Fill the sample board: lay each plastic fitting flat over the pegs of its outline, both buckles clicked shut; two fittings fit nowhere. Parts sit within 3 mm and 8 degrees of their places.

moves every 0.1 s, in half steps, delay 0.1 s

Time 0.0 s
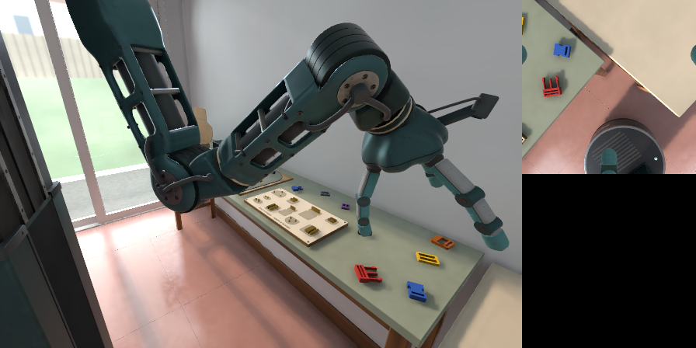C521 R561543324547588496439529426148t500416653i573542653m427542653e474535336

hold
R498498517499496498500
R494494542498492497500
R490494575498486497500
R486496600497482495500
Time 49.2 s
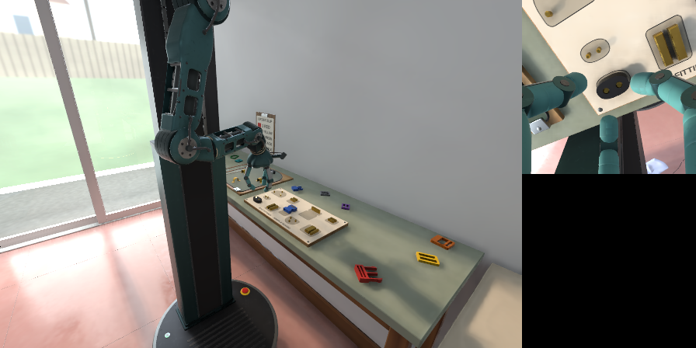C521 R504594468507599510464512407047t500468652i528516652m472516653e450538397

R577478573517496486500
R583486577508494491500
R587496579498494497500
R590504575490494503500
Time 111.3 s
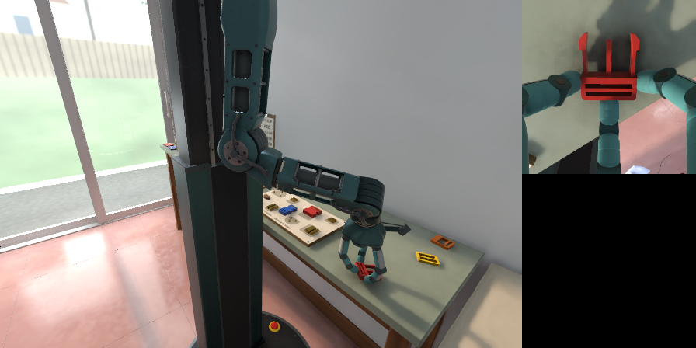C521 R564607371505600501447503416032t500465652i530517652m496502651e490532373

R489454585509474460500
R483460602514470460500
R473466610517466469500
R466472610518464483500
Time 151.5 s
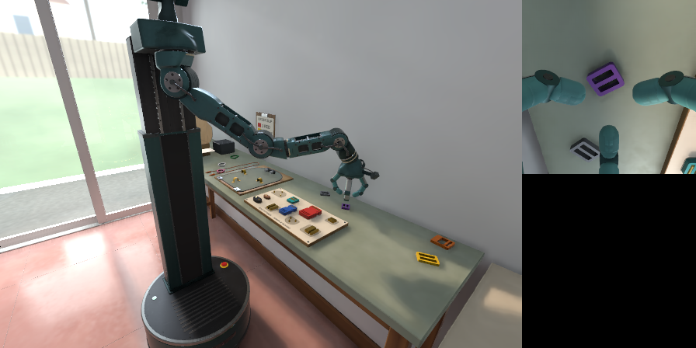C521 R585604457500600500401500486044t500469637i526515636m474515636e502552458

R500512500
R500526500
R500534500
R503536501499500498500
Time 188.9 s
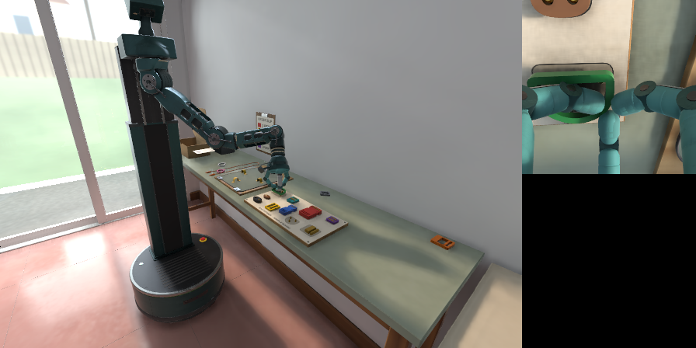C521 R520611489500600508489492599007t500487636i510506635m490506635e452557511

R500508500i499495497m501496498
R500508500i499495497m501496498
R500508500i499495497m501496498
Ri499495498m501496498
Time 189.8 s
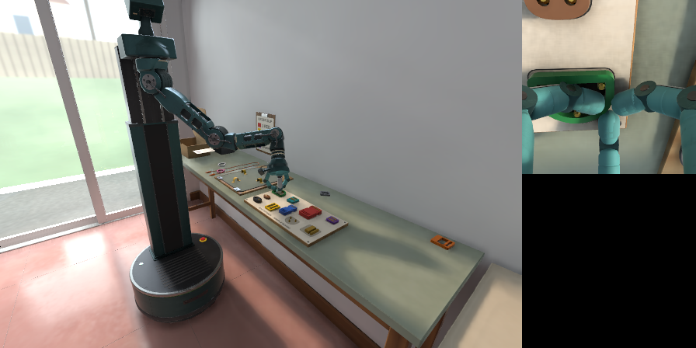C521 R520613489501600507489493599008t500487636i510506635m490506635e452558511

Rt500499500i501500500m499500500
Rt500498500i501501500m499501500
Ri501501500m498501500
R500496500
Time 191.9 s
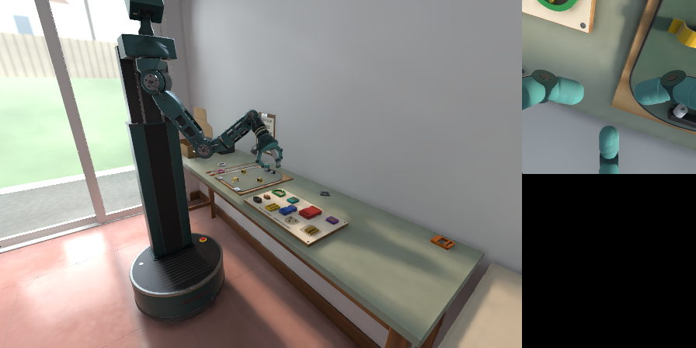C521 R515589517545589504460517590048t500468637i528516636m472516636e427577525

R438494605491462473500
R428498599492462479500
R419500591491462489500
R412502583490462499500
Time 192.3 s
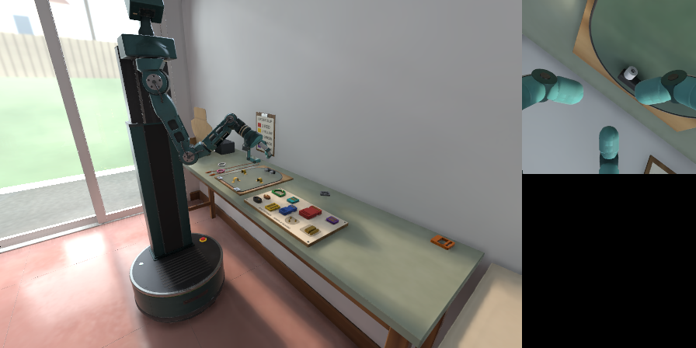C521 R503588536557582511443529577048t500468637i528516636m472516636e406584527

R406506573488462507500
R400508562487462514500
R394512552485462522500
R391516542482462529500
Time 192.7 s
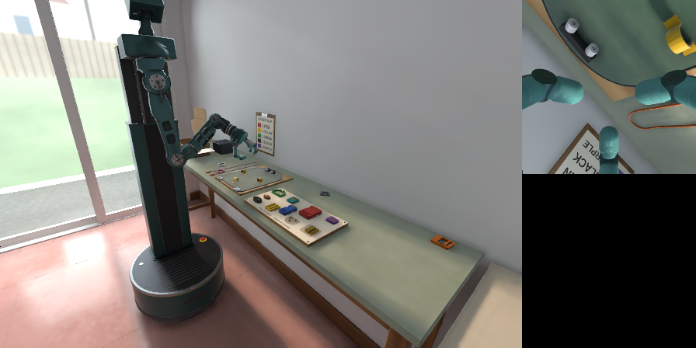C521 R479589552546587517421531553048t500468637i528516636m472516636e395586524

R389522532477462536500
R389528520476464542500
R396534512474466543500
R407540503476470542500
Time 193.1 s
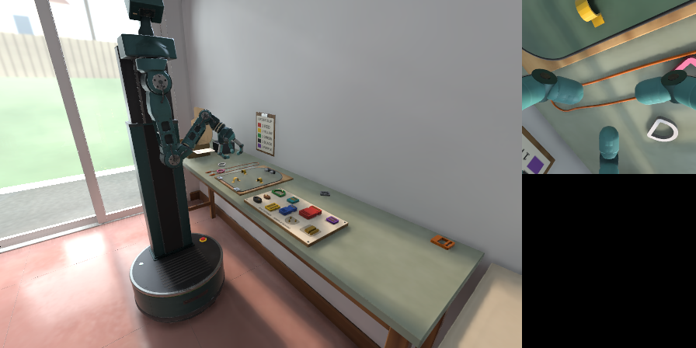C521 R456595557518598510405515526048t500468637i528516636m472516636e392586523

R430546499480478533500
R457546497487488521500
R480530498494494513500
R495512499
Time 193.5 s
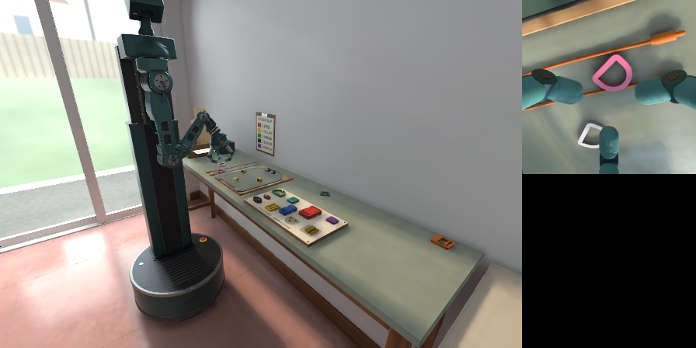C521 R445603556501600500401501515048t500468637i528516636m472516636e390586521

hold
hold
R500514500500498500500
R502528499
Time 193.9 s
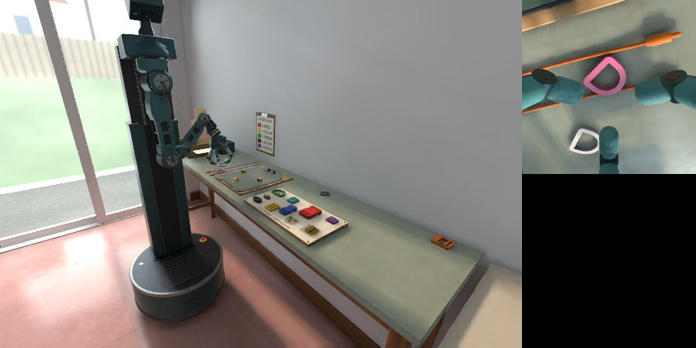C521 R445604556500600500401500514048t500468637i528516636m472516636e389586521

R501536497499496498500
R502536499
R502536499
R502532499
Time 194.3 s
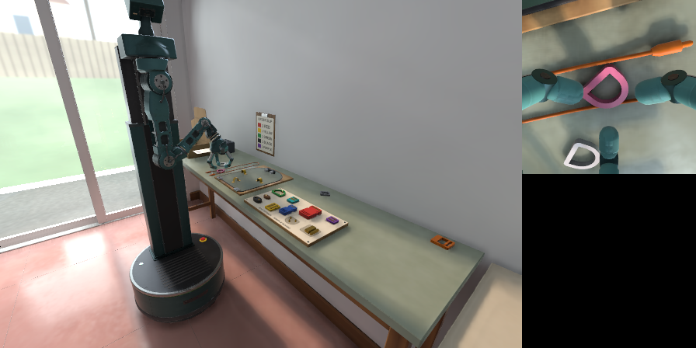C521 R445611556500600499401500512048t500468637i528516636m472516636e386586517

R500526500
R498518501
hold
R500502500
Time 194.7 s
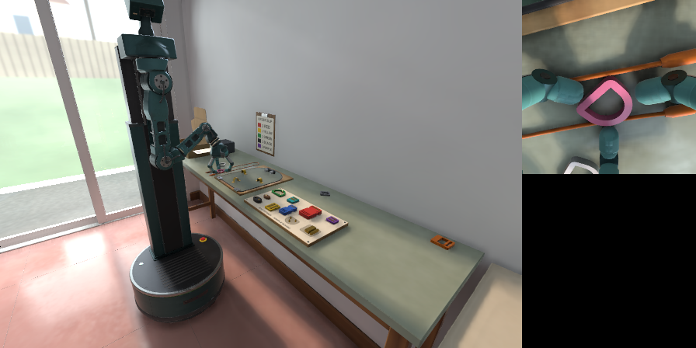C521 R445616556500600500401501512048t500468637i528516636m472516636e384586516

hold
hold
Rt500505500i496497500m504498500
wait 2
R500502500t500505500i496498500m504498500
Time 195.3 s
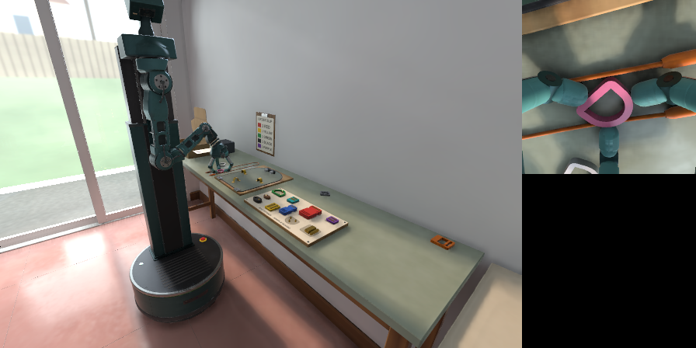C521 R445616556501600500401501512040t500472636i525514636m476514636e384586516

Rt500499500i496498500m500500501
Rt500501499i498499499m502499499
hold
hold
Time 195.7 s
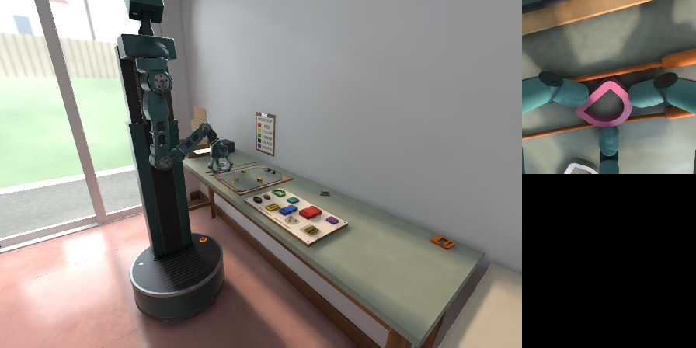C521 R445616556501600500401501512038t500472636i523514636m476514636e384586516

R500490500
R500474500
R506446506501498497500
R513422511504498495500
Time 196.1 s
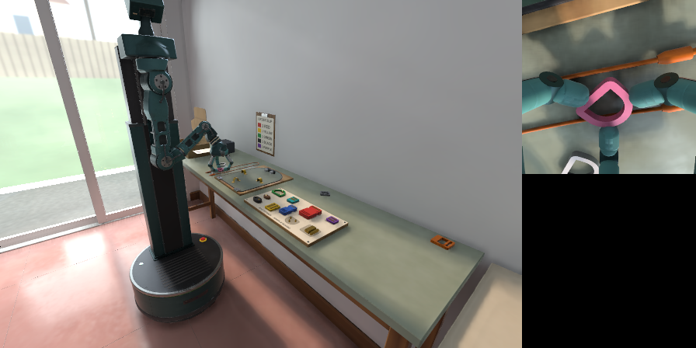C521 R445611556501600500401501512038t500472636i524514636m476514636e386586518

R526410524509496488500
R537412541513494479500
R547422558516492472500
R553434568519488468500
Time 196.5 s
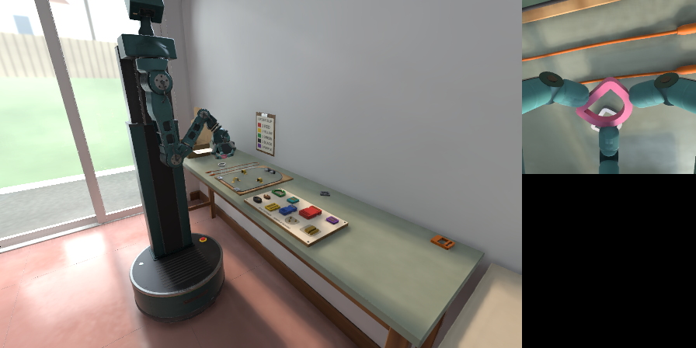C521 R453593564515599509401514508038t500472636i524514636m476514636e395586527

R553450580521484465500
R547466589525480463500
R531482593523476464500
R514498589519472468500
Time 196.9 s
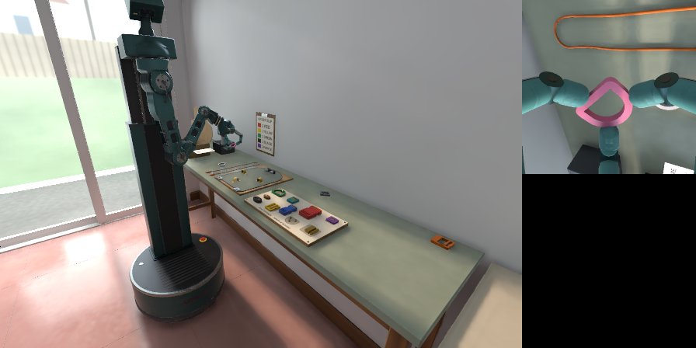C521 R463584583536589527407538499038t500472636i524514636m476514636e396585529

R495512572511470475500
R482518549506474483500
R483514523504484491500
R492506507
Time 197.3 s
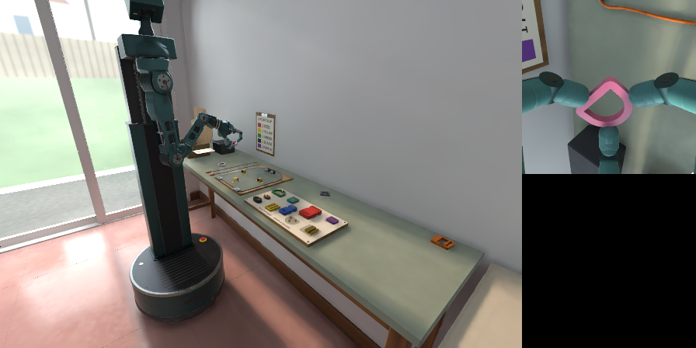C521 R461587594542582539415550486038t500472636i524514636m476514636e392586525

R498502501
hold
R500500500
R500494500e500494500
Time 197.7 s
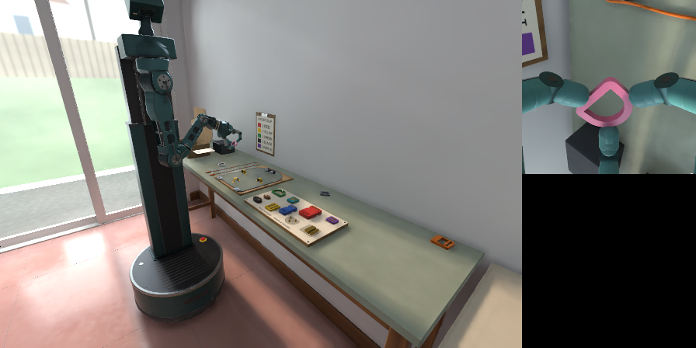C521 R461587594542582539415550486038t500472636i524514636m476514636e392586524

R500482500e500482500
R500468500e500468500
R500458500e500460500
R500448500e503456505
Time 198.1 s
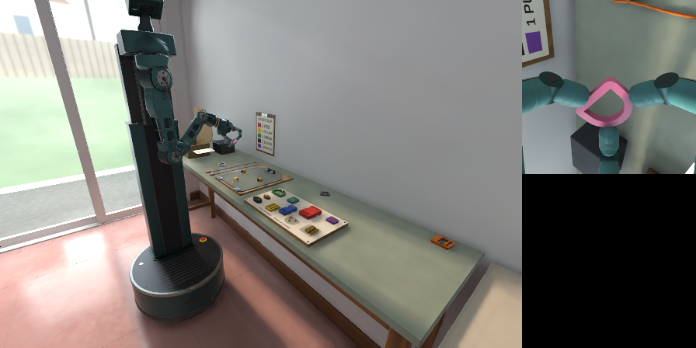C521 R461579594542582539415550486038t500472636i524514636m476514636e392580524

R500446500e504456507
R500452500e502456503
R500458500e499456498
R500456500e500456500
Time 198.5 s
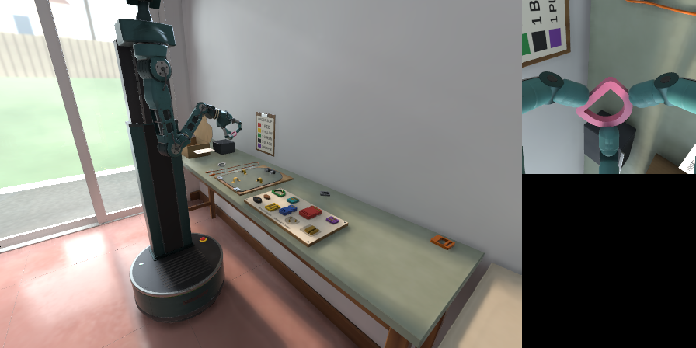C521 R461570595542582539415550486038t500472636i524514636m476514636e392571525

R499458498e499456498
R500458500e499458498
R500460500e499458498
R500458500e500458500
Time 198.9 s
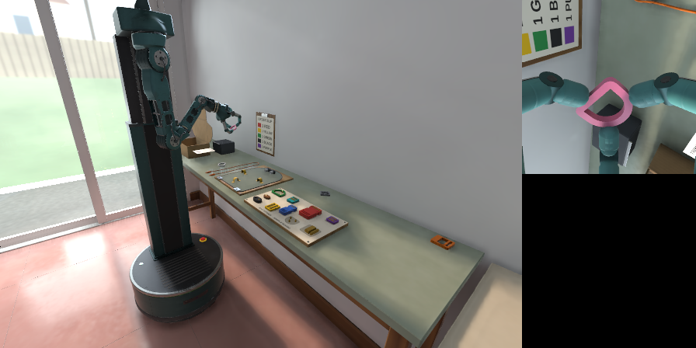C521 R461561594542582539415550486038t500472636i524514636m476514636e392562525

R500458500e500458500
R500456500e500458500
R500458500e499458498
R500458500e500458500
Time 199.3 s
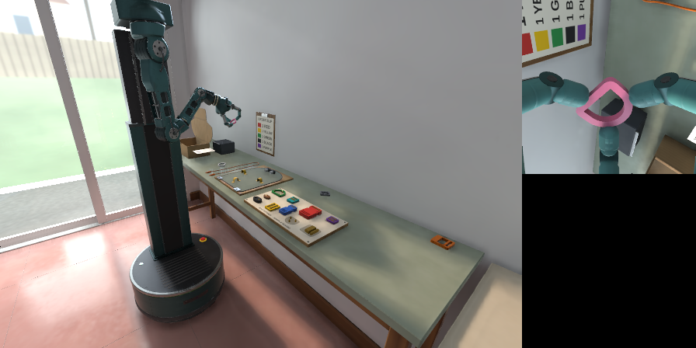C521 R461552594542582539415550486038t500472636i524514636m476514636e392553525

R500460500e499458498
R500468500e496458493
R500482500e495468491
hold
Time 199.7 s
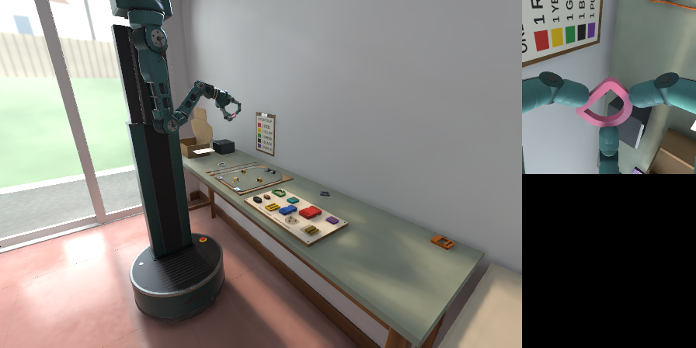C521 R461546594542582539415550486038t500472636i524514636m476514636e392545524

hold
hold
hold
hold
B501500500
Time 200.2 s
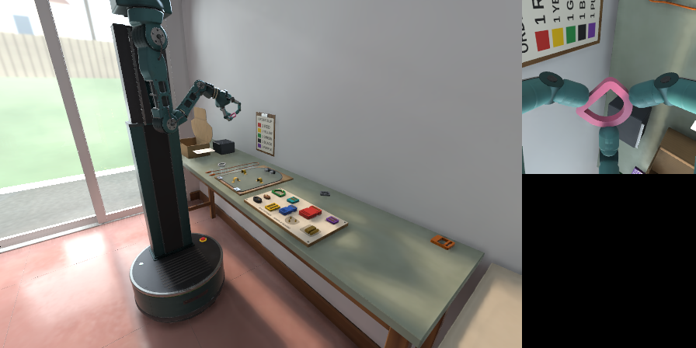C521 R461546594542582539415550486038t500472636i524514636m476514636e392544524

B505500500
B511500500
B517500500
R504498495500500500500 B524500500
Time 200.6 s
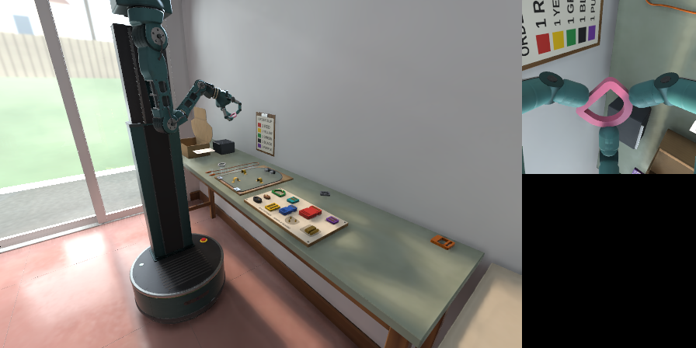C521 R464546591542582539415550486038t500472636i524514636m476514636e394544521

B530500500
B536500499
R501500497 B542500499
B548500499
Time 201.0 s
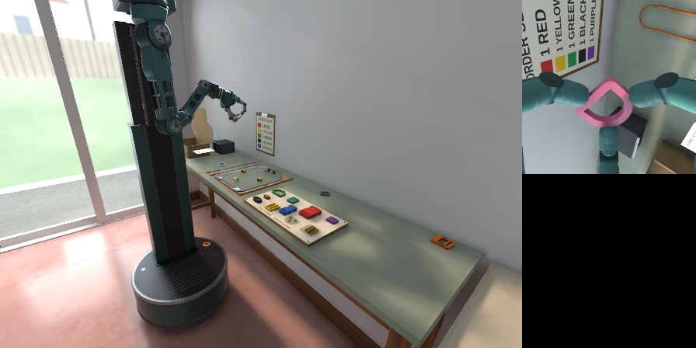C521 R472546580542582539415550486038t500472636i524514636m476514636e403544509

B553500499
B557500499
B561500499
Rm501498500 B564500500
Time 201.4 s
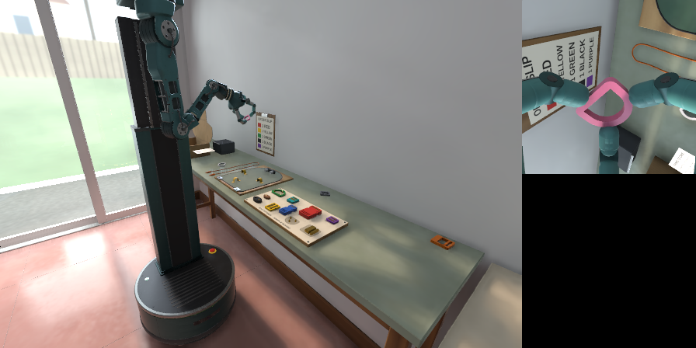C521 R486546560542582539415550486038t500472636i524514636m476514636e417544490

Rm501498500 B568500499
Rm501498499 B571500499
Ri499499500m501498499 B573500499
Rm501498499 B574500499
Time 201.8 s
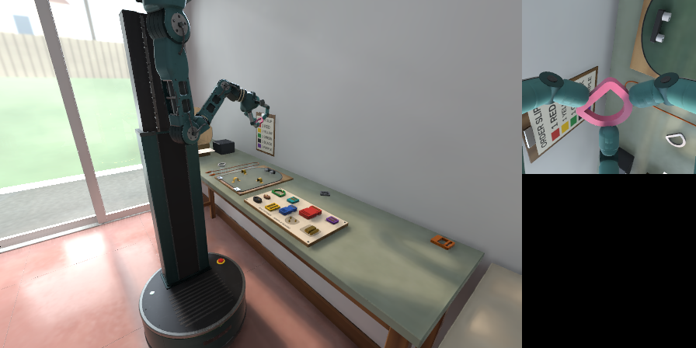C521 R504546537542582539415550486038t500473636i524514636m476514636e434544467

Rm501498499 B576500499
Rm501498499 B576500499
Rm501498499 B576500499
Ri499498499m501498499 B575500499
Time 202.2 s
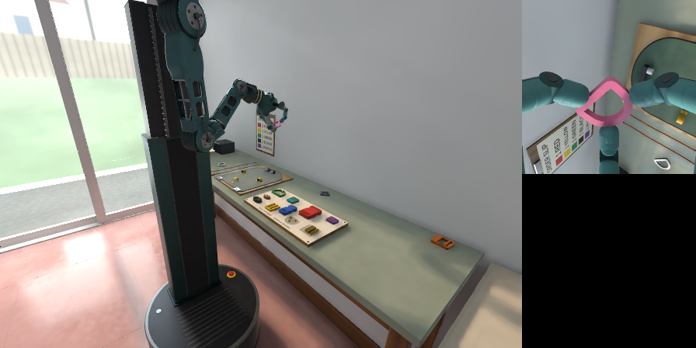C521 R523546511542582538415550486038t500473636i524514636m476514636e453544441

Rm501498499 B575500499
Ri499498499m501498499 B573500499
Rm501498499 B570500499
Rm501498499 B567500499
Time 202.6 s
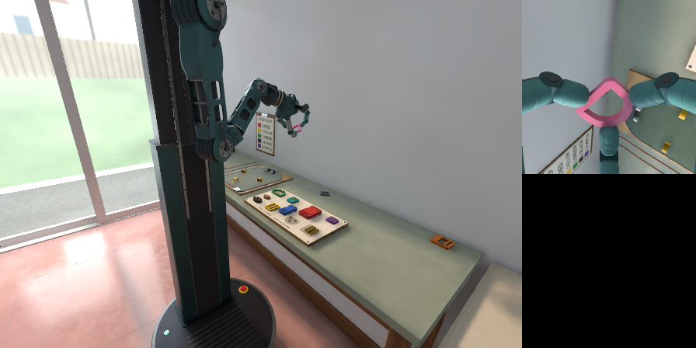C521 R544546483542582538415550487038t500473636i524514636m476514636e471544416

Rm501498499 B563500499
Ri499498499m501498499 B559500499
Ri499498499m501498499 B556500499
Ri499498499m501498499 B551500499
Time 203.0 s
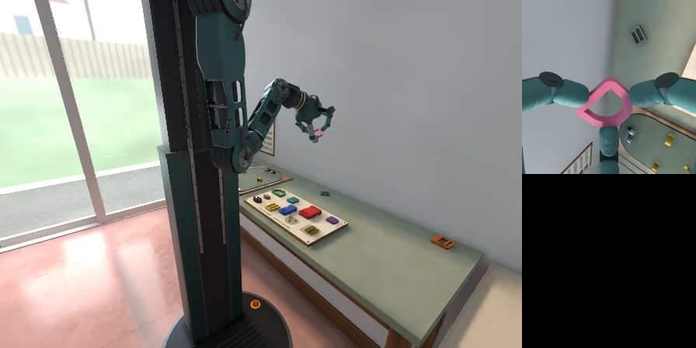C521 R557546465542582538415550487038t500473636i524514636m476514636e486544396

Ri499498499m501498499 B546500500
Rm501498500 B540500500
Ri499499500m501498500 B534500500
Ri499499500m501498500 B528500499
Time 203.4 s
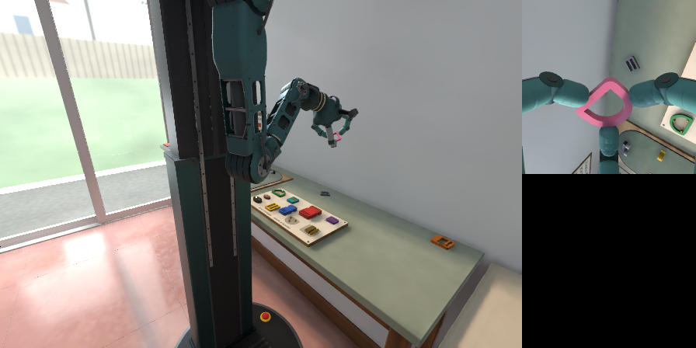C521 R567546450542582538414550487038t500473636i524514636m476514636e496544382

Rm501498499 B522500500
Ri499498499m501498499 B515500500
Ri499498499m501498499 B509500500
Ri499498499m501498499
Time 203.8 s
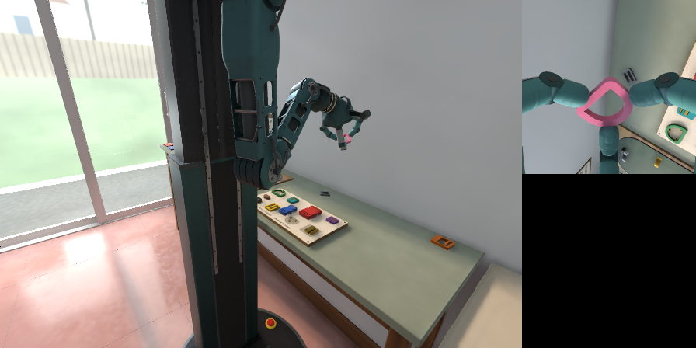C521 R572546445542582538414550487038t500473636i524514636m476514636e501544376

Ri499498499m501498499
Ri499498499m501498499
Ri499498499m501498499
hold
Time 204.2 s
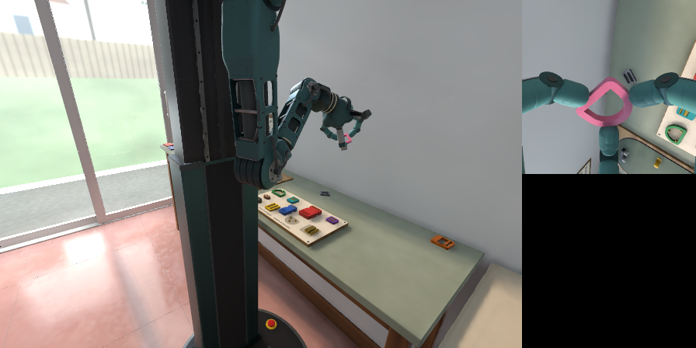C521 R571546445543582538415550487038t500473636i524514636m476514636e501544376

hold
R477516509496488498500
R452532516491476496500
R426552508483466498500
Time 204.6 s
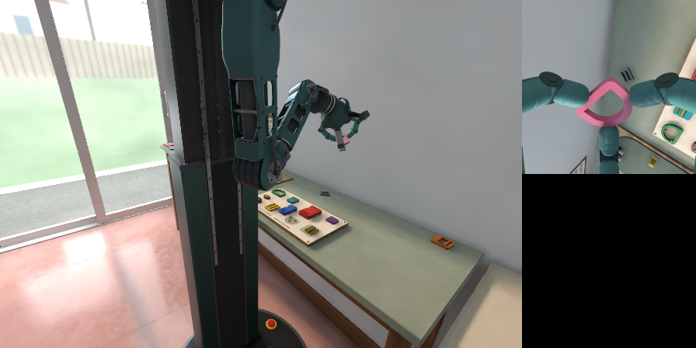C521 R567549447541583539417551479038t500473636i524514636m476514636e498545373

R414564494478464501500
R410572476473464506500
R413574465471466510500
R419576456469468511500
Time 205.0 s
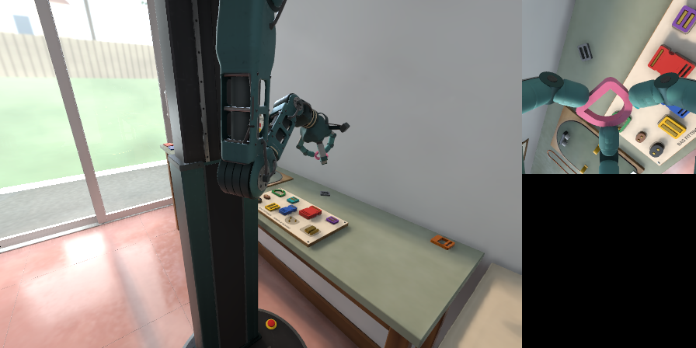C521 R546565441527591530426540446038t500473636i524514636m476514636e492543360

R426582452469470511500
R434588450472474512500
R442594451475478512500
R453598458478482510500
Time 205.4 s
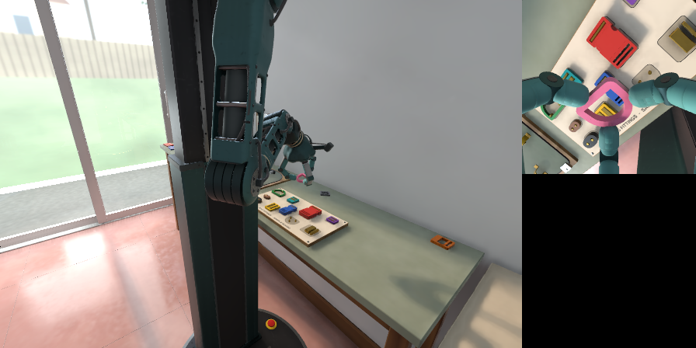C521 R534582432517597517434524429038t500473636i524514636m476514636e489541348

R465598467483486507500
R479586480490492506500t500501500i499498499m501498499
R491566492i499498499m501498499
R496536498i500498500m501498499
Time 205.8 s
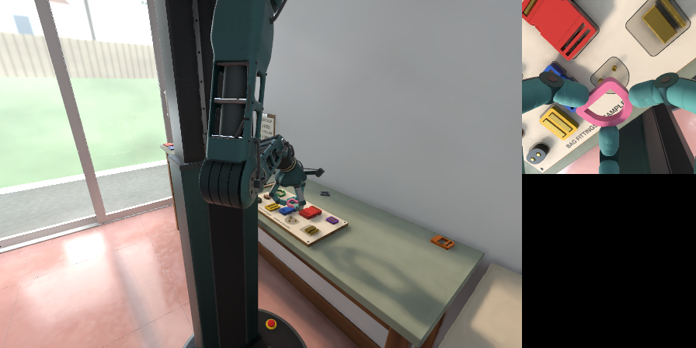C521 R528600427512599509438515423038t500472636i524514636m476514636e489540345

R499512498500498500500i500498499m501498499
Ri500498499m501498499
R500500500500500500500i499498499m501498499
Ri499498499m501498499
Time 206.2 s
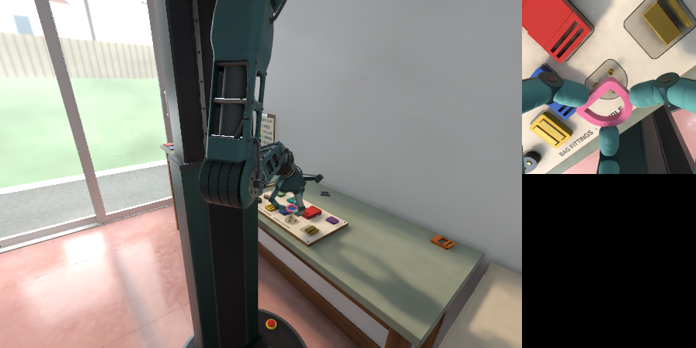C521 R528601426512599509439515422038t500472636i524514635m476514636e489540345

Ri499498500m501498499
Ri500498500m501498499
R501512502503500501500i500498500m501498499
R499524503i499498499m501498499
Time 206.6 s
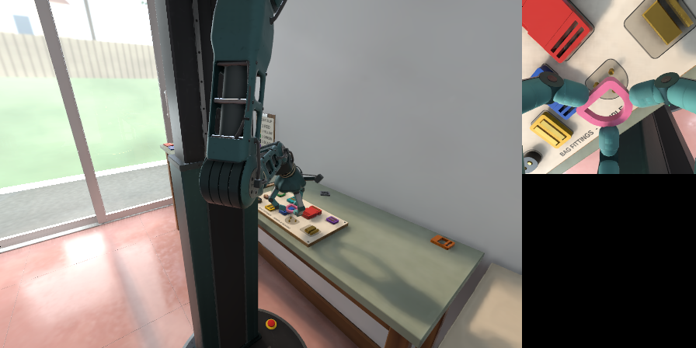C521 R528602427512599510439515423038t500472636i524514636m476514636e489540345

R498532501503500501500i499498499m501498499
R499530503504500500500i499498499m501498499
R499526503i500498499m501498499
R499520503i500498500m501498500
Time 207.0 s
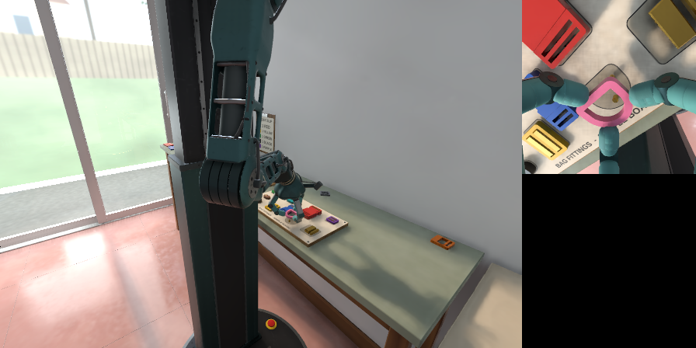C521 R528609427512599512438517423038t500472636i524514636m476514635e489540346

R500514500i500498500m501498500
R500512500i499498500m501498500
Ri499498499m501498499
R501504502i499498499m501498499
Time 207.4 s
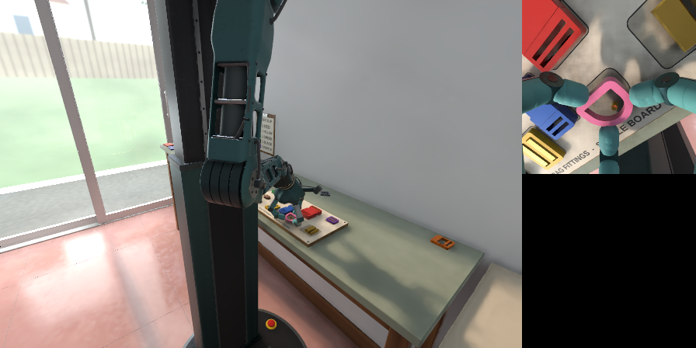C521 R528611427512599512438517423038t500472636i524514636m476514636e489540346

R503504501i499498499m501498499
R504504502i500498500m501498499
R503504501i500498500m501498499
R500504500i500498500m501498499
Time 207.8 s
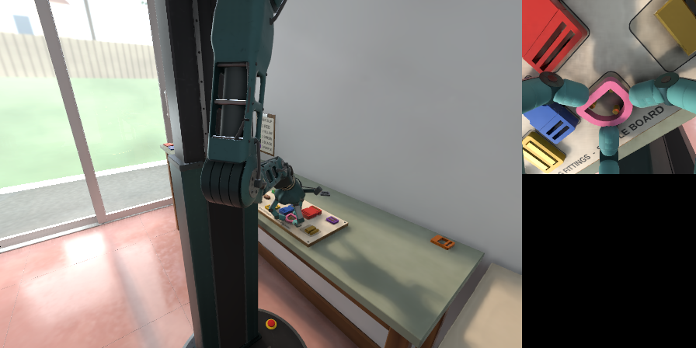C521 R529612428512599512438517423038t500472636i524514636m476514636e489540347

Ri499498499m501498499
R500502500i499498499m501498499
Ri499498499m501498499
Rt500502499i500498499m501498499
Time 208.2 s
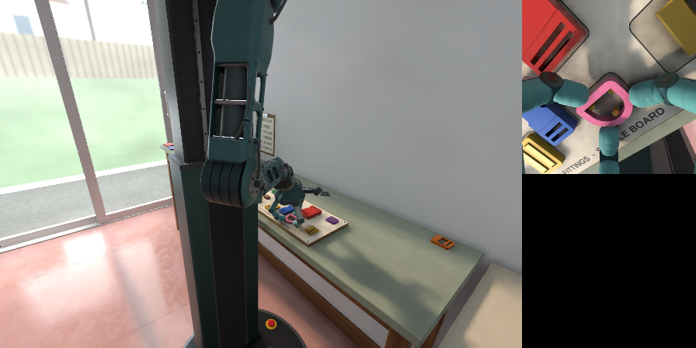C521 R528612428512599512438517423038t500473636i524514636m476514636e489540347

Rt500501500i500499500m501499500
Rm500499500
Rt500499500i501500500m499500500
Rt500498500m499501500
Rt500497500i502501500m498501500
